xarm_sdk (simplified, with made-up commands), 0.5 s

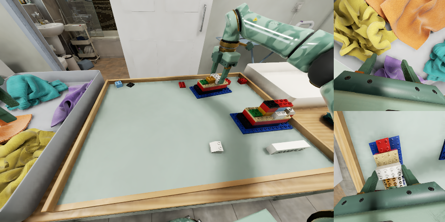R 627 -371 84, 1 0 -100, -100 -2 -1, 62. L 559 377 115, 0 0 -100, 91 41 0, 69. Base. Head -14 46. Camera 217 -19 353, 67 -17 -72, -25 -97 0
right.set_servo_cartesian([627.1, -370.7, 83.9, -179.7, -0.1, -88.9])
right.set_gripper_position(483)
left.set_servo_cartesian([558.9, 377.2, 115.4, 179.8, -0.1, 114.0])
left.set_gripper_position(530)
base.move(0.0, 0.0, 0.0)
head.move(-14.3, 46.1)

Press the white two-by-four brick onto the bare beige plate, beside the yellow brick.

right.set_servo_cartesian([626.9, -370.5, 74.5, -180.6, 0.1, -88.9])
right.set_gripper_position(407)
left.set_servo_cartesian([560.2, 376.5, 114.9, 179.9, -0.2, 114.0])
base.move(0.0, -0.1, 0.0)
